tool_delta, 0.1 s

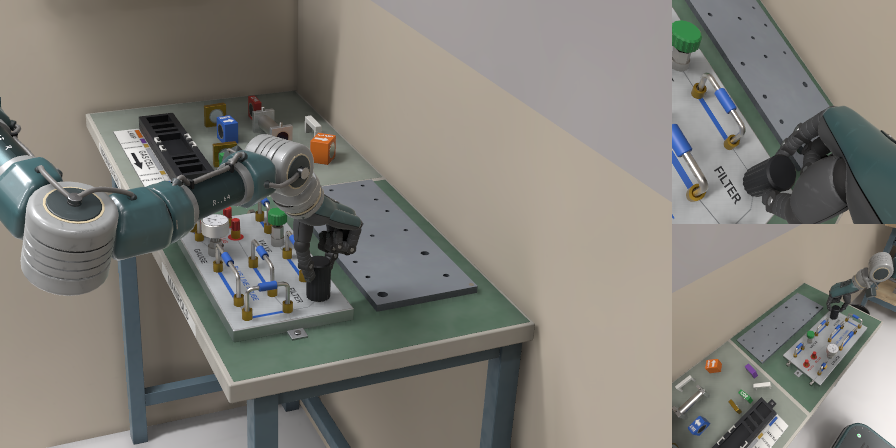R -3 780 1398, 0 100 -1, 67 1 75, 16, tips 16 25 124, 19 67 126, 7 44 64, -9 41 57, -21 41 52. Base. Camera 840, 1 45 89, 100 -2 0

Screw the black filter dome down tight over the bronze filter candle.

R502500500500500545485t507526491i500472489m500501499r499501499l500500499 B500500500
